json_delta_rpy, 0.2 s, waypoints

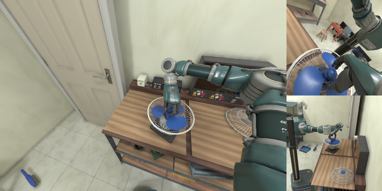R 448 -212 192, 0 1 -100, -100 7 0, 47, tips 15 16 125, 24 77 126, 7 78 126, -10 40 66, -22 39 60. Base. Camera 137 -16 593, 74 -10 -67, -14 -99 0

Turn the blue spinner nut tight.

{"arm": {"position": {"x": 0.1, "y": -0.8, "z": 0.5}, "rotation": {"roll": -0.6, "pitch": -0.3, "yaw": 19.9}, "grip": 0.37, "thumb": {"thumb_x": 0.0, "thumb_y": 6.0, "thumb_z": 0.0}, "index": {"index_x": 0.0, "index_y": -5.0, "index_z": 0.0}, "middle": {"middle_x": 0.0, "middle_y": -5.9, "middle_z": 0.0}, "ring": {"ring_x": 0.0, "ring_y": 0.0, "ring_z": -0.1}, "little": {"little_x": 0.4, "little_y": 0.1, "little_z": -0.3}}}
